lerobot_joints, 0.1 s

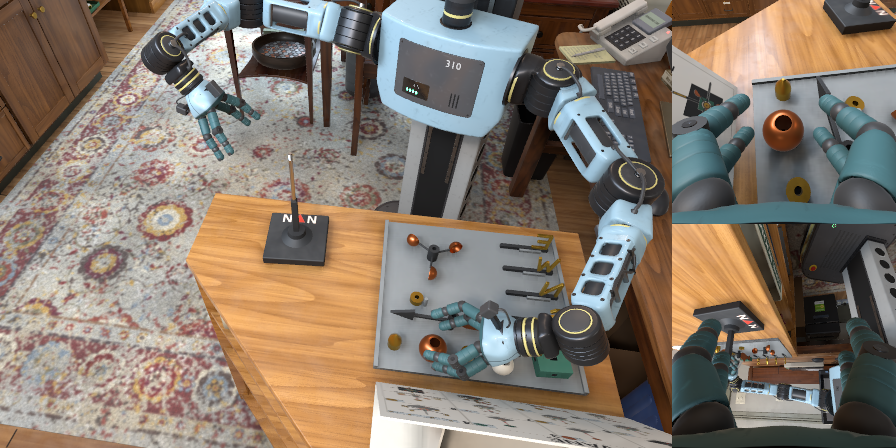R joints 120 77 -117 88 -43 93 0, 428 -332 918, -14 63 -76, -98 -21 0, 112, tips 19 -66 131, 19 66 131, -19 66 131, -19 -66 131. L joints 79 50 -85 55 144 -70 4, 618 252 844, 22 -82 -53, -97 -26 0, 63, tips 19 40 131, 19 -39 131, -19 -39 131, -19 39 131. Torso joints 544. Base. Camera 1041 295 1584, -57 -34 -75, -52 85 1
{"right_j1.pos": 120.3, "right_j2.pos": 76.8, "right_j3.pos": -117.0, "right_j4.pos": 88.5, "right_j5.pos": -43.4, "right_j6.pos": 93.3, "right_j7.pos": 0.1, "right_grip.pos": 100, "right_thumb_x.pos": 18.6, "right_thumb_y.pos": -65.9, "right_thumb_z.pos": 131.1, "right_index_x.pos": 18.6, "right_index_y.pos": 65.7, "right_index_z.pos": 131.2, "right_middle_x.pos": -18.6, "right_middle_y.pos": 65.8, "right_middle_z.pos": 131.2, "right_ring_x.pos": -18.6, "right_ring_y.pos": -65.8, "right_ring_z.pos": 131.2, "left_j1.pos": 78.8, "left_j2.pos": 50.0, "left_j3.pos": -84.7, "left_j4.pos": 54.5, "left_j5.pos": 144.3, "left_j6.pos": -69.9, "left_j7.pos": 4.5, "left_grip.pos": 56, "left_thumb_x.pos": 18.6, "left_thumb_y.pos": 39.8, "left_thumb_z.pos": 131.1, "left_index_x.pos": 18.6, "left_index_y.pos": -39.1, "left_index_z.pos": 131.4, "left_middle_x.pos": -18.6, "left_middle_y.pos": -39.1, "left_middle_z.pos": 131.4, "left_ring_x.pos": -18.6, "left_ring_y.pos": 39.1, "left_ring_z.pos": 131.4, "t1.pos": 544.2, "forward.pos": 0.0, "left.pos": 0.0, "turn_left.pos": 0.0}

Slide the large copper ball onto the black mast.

{"right_j1.pos": 120.2, "right_j2.pos": 76.9, "right_j3.pos": -117.0, "right_j4.pos": 88.5, "right_j5.pos": -43.4, "right_j6.pos": 93.2, "right_j7.pos": 0.1, "right_grip.pos": 100, "right_thumb_x.pos": 18.6, "right_thumb_y.pos": -65.8, "right_thumb_z.pos": 131.2, "right_index_x.pos": 18.6, "right_index_y.pos": 65.7, "right_index_z.pos": 131.2, "right_middle_x.pos": -18.6, "right_middle_y.pos": 65.7, "right_middle_z.pos": 131.2, "right_ring_x.pos": -18.6, "right_ring_y.pos": -65.7, "right_ring_z.pos": 131.2, "left_j1.pos": 75.8, "left_j2.pos": 49.0, "left_j3.pos": -83.3, "left_j4.pos": 53.3, "left_j5.pos": 143.8, "left_j6.pos": -69.0, "left_j7.pos": 2.6, "left_grip.pos": 56, "left_thumb_x.pos": 18.6, "left_thumb_y.pos": 40.6, "left_thumb_z.pos": 131.4, "left_index_x.pos": 18.6, "left_index_y.pos": -39.1, "left_index_z.pos": 131.4, "left_middle_x.pos": -18.6, "left_middle_y.pos": -39.1, "left_middle_z.pos": 131.4, "left_ring_x.pos": -18.6, "left_ring_y.pos": 39.1, "left_ring_z.pos": 131.4, "t1.pos": 544.7, "forward.pos": -0.1, "left.pos": 0.0, "turn_left.pos": 0.0}
